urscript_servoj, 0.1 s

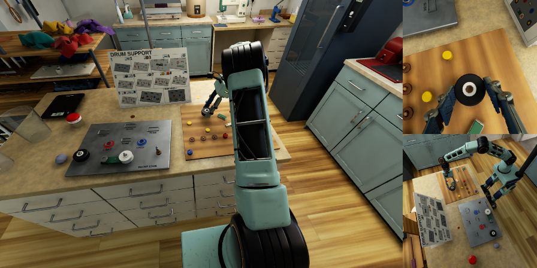R joints 2 54 -20 66 45 76 59, 648 -10 62, 1 47 -88, 100 -2 0, 56. Torso joints 337. Base. Camera -1 122 612, 66 -10 -75, -15 -99 0
servoj([0.0405, 0.9406, -0.3500, 1.1460, 0.7817, 1.3279, 1.0239])
rq_move(151)
set_torso([0.337])
set_base([0.000, 0.000, 0.0000])

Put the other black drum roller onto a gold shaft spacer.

servoj([-0.0525, 0.8216, -0.3832, 1.3250, 0.7958, 1.2769, 1.0178])
rq_move(161)
set_base([0.000, 0.000, 0.0001])
